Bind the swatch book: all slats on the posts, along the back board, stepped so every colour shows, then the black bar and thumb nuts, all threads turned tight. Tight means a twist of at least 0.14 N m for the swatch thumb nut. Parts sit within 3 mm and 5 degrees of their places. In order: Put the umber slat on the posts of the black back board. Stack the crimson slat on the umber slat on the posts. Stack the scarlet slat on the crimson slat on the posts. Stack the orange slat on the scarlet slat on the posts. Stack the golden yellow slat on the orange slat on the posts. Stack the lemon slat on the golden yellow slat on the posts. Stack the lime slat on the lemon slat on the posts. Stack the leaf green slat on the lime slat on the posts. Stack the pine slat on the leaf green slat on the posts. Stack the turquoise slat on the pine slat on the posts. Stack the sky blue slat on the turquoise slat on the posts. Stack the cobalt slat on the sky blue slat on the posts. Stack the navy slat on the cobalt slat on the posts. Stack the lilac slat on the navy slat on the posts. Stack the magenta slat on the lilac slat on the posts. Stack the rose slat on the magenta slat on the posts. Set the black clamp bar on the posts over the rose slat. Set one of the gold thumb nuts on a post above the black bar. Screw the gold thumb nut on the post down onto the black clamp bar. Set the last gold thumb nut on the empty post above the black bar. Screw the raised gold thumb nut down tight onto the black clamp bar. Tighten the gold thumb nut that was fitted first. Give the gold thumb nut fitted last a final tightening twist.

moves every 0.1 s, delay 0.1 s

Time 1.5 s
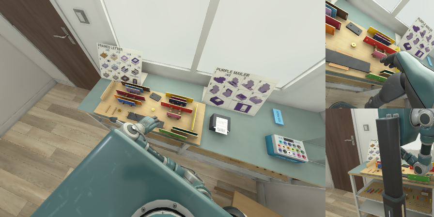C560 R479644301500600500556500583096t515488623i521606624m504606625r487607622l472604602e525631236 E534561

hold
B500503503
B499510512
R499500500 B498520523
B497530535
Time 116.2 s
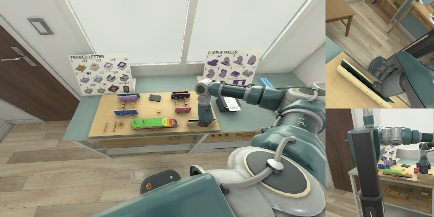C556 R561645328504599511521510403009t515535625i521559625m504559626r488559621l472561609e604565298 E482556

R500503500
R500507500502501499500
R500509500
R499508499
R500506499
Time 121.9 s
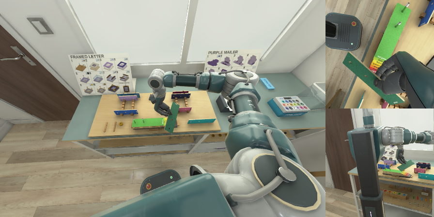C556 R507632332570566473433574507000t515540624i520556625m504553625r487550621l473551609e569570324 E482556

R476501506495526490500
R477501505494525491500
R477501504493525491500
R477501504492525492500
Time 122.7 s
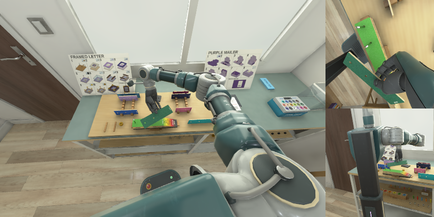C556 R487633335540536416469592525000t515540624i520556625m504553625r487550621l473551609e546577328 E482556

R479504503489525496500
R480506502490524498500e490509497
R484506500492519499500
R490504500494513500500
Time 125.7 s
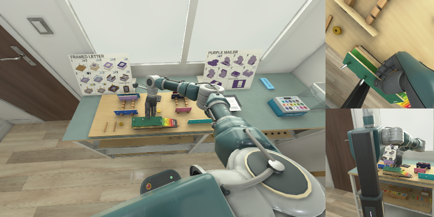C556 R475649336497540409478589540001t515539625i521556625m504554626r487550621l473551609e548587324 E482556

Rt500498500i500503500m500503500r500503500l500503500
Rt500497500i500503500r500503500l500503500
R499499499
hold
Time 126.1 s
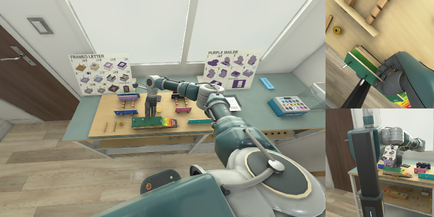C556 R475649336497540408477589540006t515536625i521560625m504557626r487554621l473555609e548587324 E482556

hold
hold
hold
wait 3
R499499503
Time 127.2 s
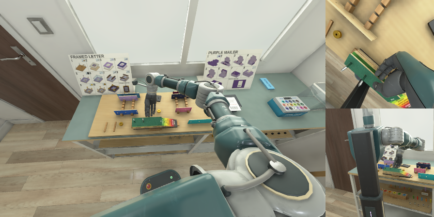C556 R475645341497544410477587543013t515533625i521563625m504560626r487559621l473560609e547585325 E482556

R526468500520500499500
R544478495522500499500
R556490492522501499500
R562497490522500500500
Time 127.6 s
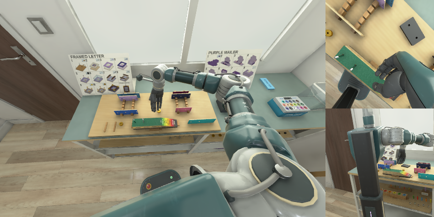C556 R489635342497568427479571567014t515532625i521561625m504561626r487561621l473564609e565575324 E482556

R562498489521500500500
R561497489521499500500
R561497488521499500500
R561498488522500500500
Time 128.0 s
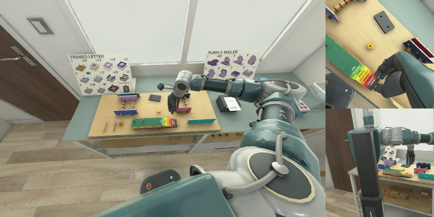C556 R515635339497588452478546586014t515532625i521561625m504561626r487561621l473564609e593568309 E482556

R562499489522500500500
R562500490522501501500
R562500492522501501500
R557504493521501501500
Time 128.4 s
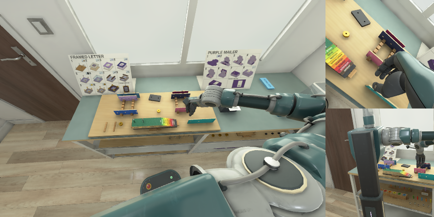C556 R542635337496599483479515597014t515532625i521561625m504561626r487561621l473564609e614556284 E482556

R550509494519501501500e513474456
R538517494514501500500
R526522496510500500500
R515520498506500500500
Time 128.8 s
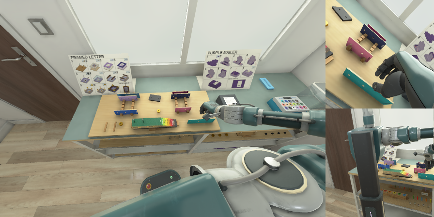C555 R561641335495600507480492598014t515532625i521561625m504561626r487561621l473564609e620546266 E482556

R508513499504500500500
R503506500
R500502499
hold
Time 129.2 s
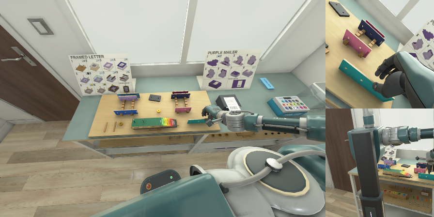C556 R565646335494599512480487597014t515532625i521561625m504561626r487561621l473564609e620547265 E482556

hold
R499501499500499500500
R499503499
R500506499500499500500
R500508500
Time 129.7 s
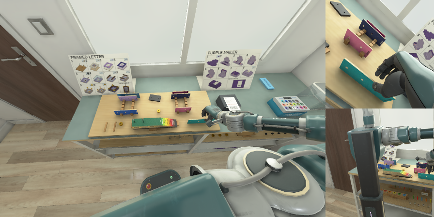C556 R565647335494599512479487597014t515532625i521561625m504561626r487561621l473564609e620547266 E482556

R499510499
R499510499
R499508500
R499506500
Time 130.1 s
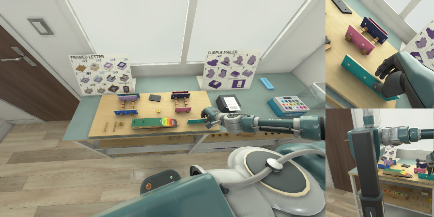C556 R565651335494599512478487597014t515532625i521561625m504561626r487561621l473564609e619549269 E482556

hold
hold
hold
Rt500507500i500495500m500494500r501495500l500496500
hold
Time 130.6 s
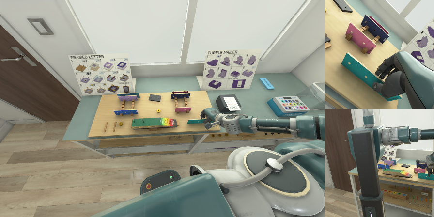C556 R565653335494599512478487597014t515532625i521561625m504561626r487561621l473564609e619550270 E482556

Rt500507500i500495500m500494500r500495500l500495500
Rt500506500i500495500m500494500r500495500l500495500
Rt500503499i500499499m500499499r500494500l500494500
Rt501508497i500496498m500499498r500495500l500494500
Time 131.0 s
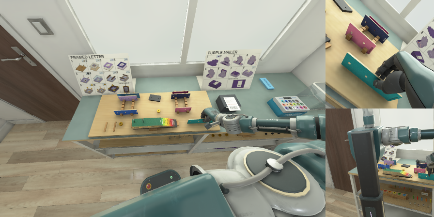C556 R565653335494599512478487597001t515539625i521556626m504554626r487555622l472558609e619550270 E482556

Rt502514494i500494497m500498498
Rt502517493i500492497m500496498
Rt501515494i499491497r501497499
R499496499
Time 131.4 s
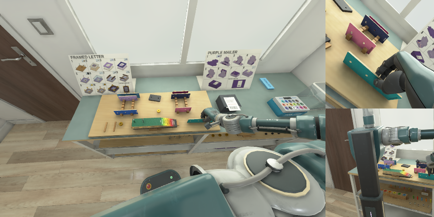C556 R565653335494599512478487597000t516541624i521556625m504554625r487551622l472552609e619550270 E482556

R499491499
R499483499499500500500r500498499
R499473498498499500500
R496465499496499499500
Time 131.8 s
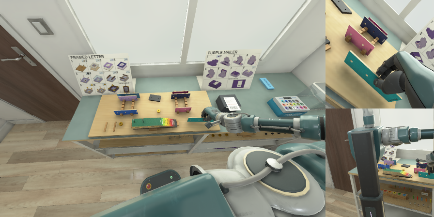C556 R565649335494599511478488597000t515541624i520557626m504554625r488550622l472552609e619548267 E482556

R488461500492500499500
R478464501489500498500
R464478502483500498500
R452492503477500497500
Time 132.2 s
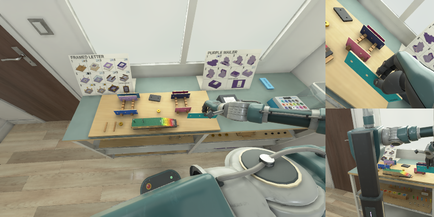C555 R560634335496600501478498597000t515541624i520557626m504554625r488550621l472552609e620542265 E482556

R444500504473500497500
R442501504473500497500
R441501503473501498500
R442501503473501498500e454539560
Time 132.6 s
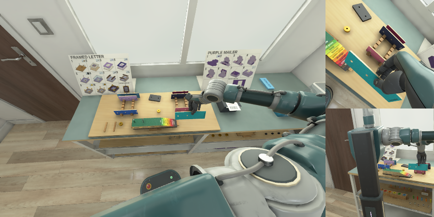C556 R539632335500594466479533592000t515541624i520557626m504554625r488550621l472552609e612558286 E482556

R442502503473501498500t500514495i500490496e447532556
R443503504473501498500e442527550
R443504503474501498500
R443503502474501499500
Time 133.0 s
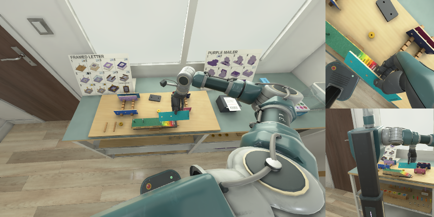C556 R515632336501573431482567572000t515541624i521556625m504553625r488550622l472552609e590573310 E482556

R443503501474501500500
R444504501474500500500
R448505501476500500500
R453506500479501500500t499515494m500498499r500498499
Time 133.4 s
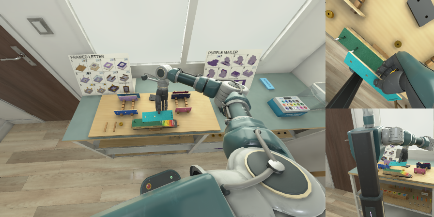C556 R491633336501541409483590540000t515541624i521556625m504553625r488550622l472552609e562582322 E482556

R466507500485501500500
R479506499491501500500
R491504499496501500500
hold
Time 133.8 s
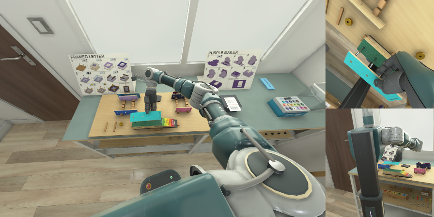C556 R476635336500517401483597517000t515541624i521556625m504554625r487550622l472552609e541587324 E482556

hold
hold
R500503499500500501500
R500507499501500503500
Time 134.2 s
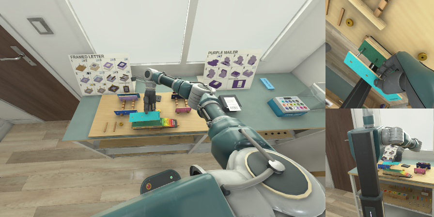C556 R475635336500516401483597516000t515541624i521556625m504554625r487550622l472552609e539587324 E482556

R500510499501500503500
R500511498501501502500
R499511498502501501500
R499510499503500501500
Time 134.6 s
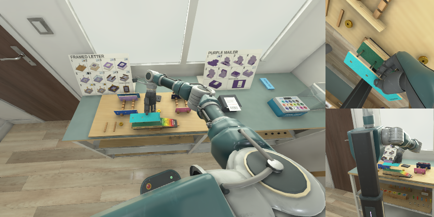C556 R475639336499517401480596517000t515541624i521556625m504554625r487550622l472552609e539589323 E482556

R500508499
R500506498501500500500r501497498
R499503498
hold
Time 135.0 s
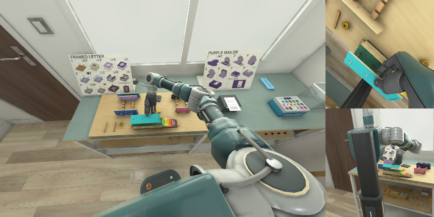C556 R475643336498520402479596519000t515541624i521556625m504554625r487550621l472552609e539590323 E482556

hold
hold
R500501498503500500500
R500503498505501501500e508497502
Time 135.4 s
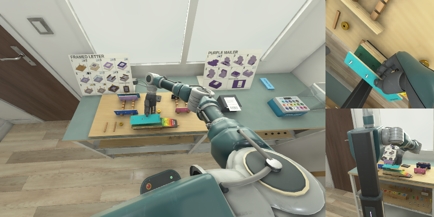C556 R475644336498520402479596520000t515541624i521556625m504554625r488550621l472552609e539590323 E482556

R501505498508501501500
R501506498510501501500
R500506497509501501500
R499505497507500501500t499511496i500492497m500499500r500499499
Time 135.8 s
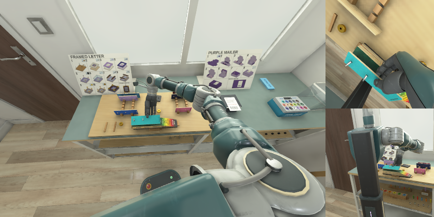C556 R475646336497532405478592532000t515541624i521556625m504554625r488550621l472552609e545589323 E482556

R499503498504500500500t500504499i500497499r500499500
Rt500499500i500501500m500501500r500501500
Rt500499500i500502500l500502500
Rt500499500i500502500m500502500r500502500l500503500
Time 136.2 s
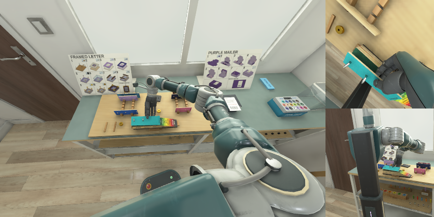C556 R475648336497536407477590536002t515539625i521557625m504554625r487551621l472552609e547590322 E482556

Rt500498500i500503500m500503500r500502500l500503500
Rm500504500r500502500l500503500
Ri499500500m500504500
Ri500499500m500504501r500501500l500501500
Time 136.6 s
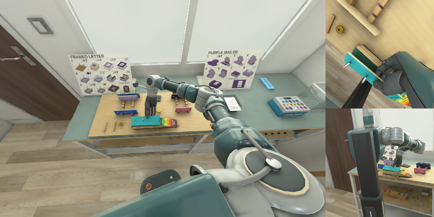C556 R475648336497536407477590536006t515537625i521560625m504555624r487553621l472556609e547590323 E482556

Rm500504501
Ri500499500m500501501
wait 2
R499499503
R499496508501500500500
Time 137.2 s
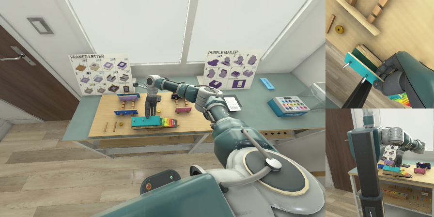C556 R475648336497536407477591536007t515537625i521559625m504558625r487554621l472556609e547590322 E482556

R499486512505501500500m500499500
R497476514511501499500
R492470517518502499500t500499500r500501500
R484472520524503498500t500498500m500501500r500505500l500505500
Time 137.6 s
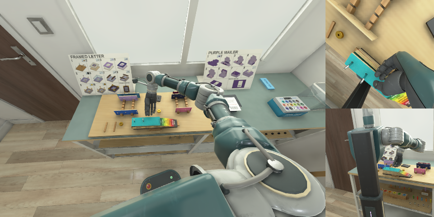C556 R475643341496543410478588543006t515537625i521559625m504558625r487554621l472556609e548586324 E482556

R477481525527504498500
R471491529528504498500
R469497531528504499500
R469497530528503499500
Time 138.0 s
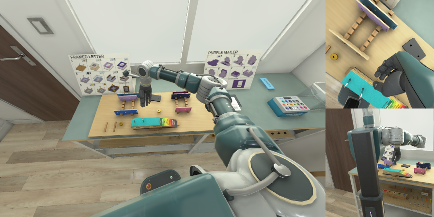C556 R466636353493573432483566573008t515535625i521558625m504559625r487559621l472561609e546579327 E482556

R469497529528503498500e477490504
R468497529529503498500e474491503
R468499530529503498500e471495501
R469500530528503499500e469499499
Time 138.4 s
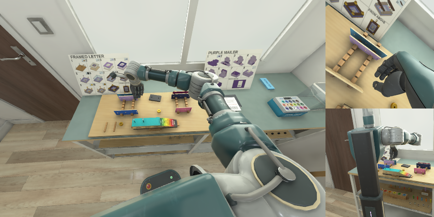C556 R453635368493594468488531594009t515535625i521558625m504559625r487559621l472561609e537575329 E482556

R471503529527504499500e467502496
R474507527525504499500
R479516520520503499500
R485523514514502499500
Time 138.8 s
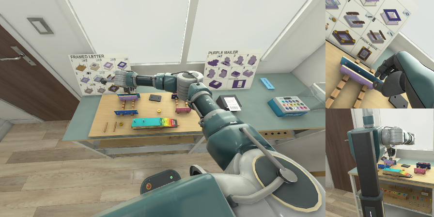C556 R441636382494600506493494600009t515535625i521558625m504559625r487559621l472561609e523575328 E482556

R491523508509501499500
R496517504506501500500
R499509501
R500503499
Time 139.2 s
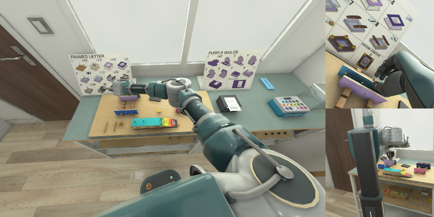C556 R436645387495598521494479598009t515535625i521558625m504559625r487559621l472561609e516580324 E482556

hold
hold
R500501500
R500503501
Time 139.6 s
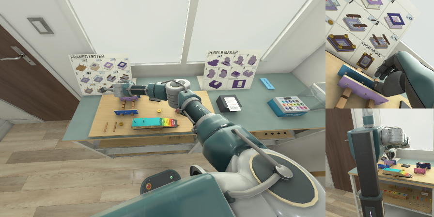C556 R436646387495598521495478597009t515535625i521558625m504559625r487559621l472561609e515581324 E482556

R501506502
R501508501
R500509500
R500510499
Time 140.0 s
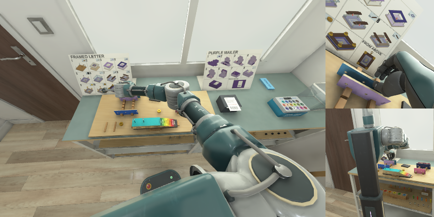C556 R437649389495598521495479598009t515535625i521558625m504559625r487559621l472561609e514582323 E482556

R500509499
R500506499
R499503498
hold
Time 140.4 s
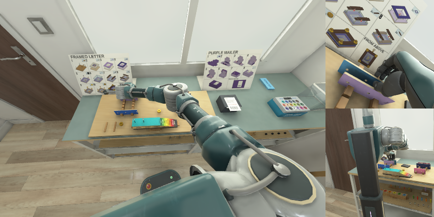C556 R437652389495598521495478598008t515536624i521558625m504559625r487559621l472561609e513584322 E482556

hold
Rt500502500i500497500m500497500r500498500l500497500
Rt500505500i500495500m500495500r500496500l500495500
Ri500495500m500495500r500496500l500495500
Rt500501500i500494500m500494500r500496500l500495500
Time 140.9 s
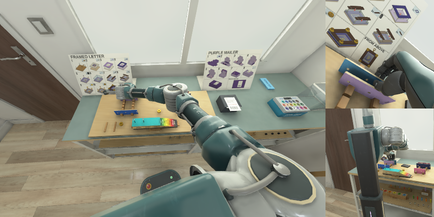C556 R436652388495598521495479598003t515538624i521556626m504556626r487557621l472558609e513584321 E482556

Rt501504498i500498499m500499499r500494500l500495500
Rt501511496i500495497m500499498r500499500
Rt502518494i500493496m501498498r501498499
Rt502517494r501497499
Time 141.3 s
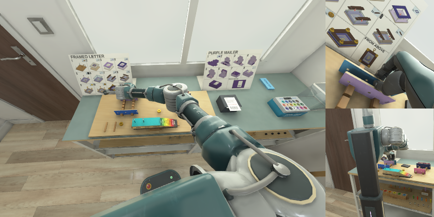C556 R436652389495598521495479598001t515538624i521553626m504554625r487554622l472552609e513584321 E482556

Ri499492496m500496498r501497499l501499500
hold
hold
R500494499
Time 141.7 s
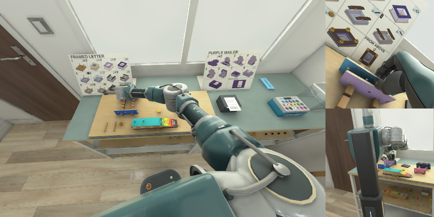C556 R437652389495598521494479598000t515540624i521554625m504554625r488555622l472552609e513584321 E482556

R500487499
R500480500498497499500e505487507
R500476500495493498500e507481510
R501472500492489497500
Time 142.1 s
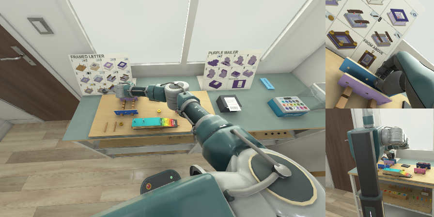C556 R437648388495598520493480598000t515540624i520554625m504554625r488554622l473551609e515582323 E482556

R502472497488488496500
R508471490484492497500
R513473480480497497500
R519483474477500497500
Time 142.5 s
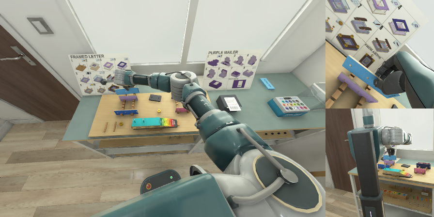C556 R438636387498600503478497598000t515540624i520555625m504554625r488553622l473551609e520573327 E482556

R522494470474500497500
R524501468472501497500
R524502468471501497500
R524503468471501497500e505504500
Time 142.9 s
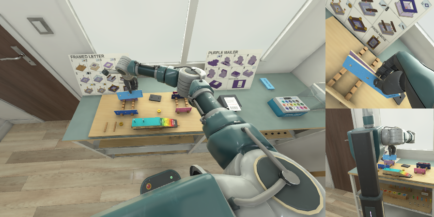C556 R447632374502595467479532592000t515540624i520555625m504554625r488553622l473551609e526571329 E482556

R524504468472501498500e506505500
R524504468472501498500
R524504468472501498500
R524504467472501498500t500515495i500490497m501497500
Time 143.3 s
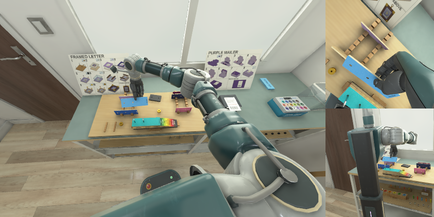C556 R457632360504574432481567572000t515540624i520555625m504554625r488553622l473551609e530574329 E482556

R524504467471501499500
R524504468472501499500
R523506469473501499500
R519508473478500499500
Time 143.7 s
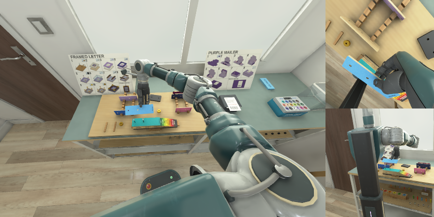C556 R468633345503540409482590539000t515541624i521555626m504554626r488553622l473551609e534581327 E482556

R513509480484500500500
R507506488491500500500
hold
hold
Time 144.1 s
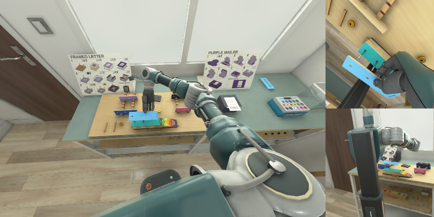C556 R474635337503516401482597516000t515541624i521555626m504554626r488553622l473551609e536587324 E482556

hold
R499503499502501498500
R499507498504502496500
R499510498505503496500
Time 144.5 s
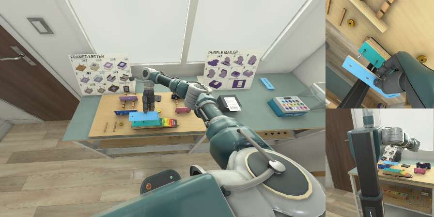C556 R474636337503517401484597516000t515541624i521555626m504554626r488553622l473551609e536587324 E482556

R500511498504503497500
R500511498504502498500
R500510498503500499500e499499500
R499508498502500500500
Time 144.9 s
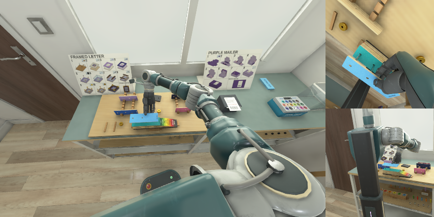C556 R474640337500523403489597523000t515541624i521555626m504554626r488553622l473551609e537588324 E482556

R499506499502500500500
hold
hold
hold
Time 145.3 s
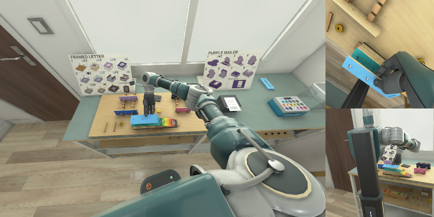C556 R474644337500525403489596525000t515541624i521555626m504554626r488553622l473551609e537588324 E482556

R499501498502500500500
R499503498505500500500
R500505497508500500500
R500506497510500501500
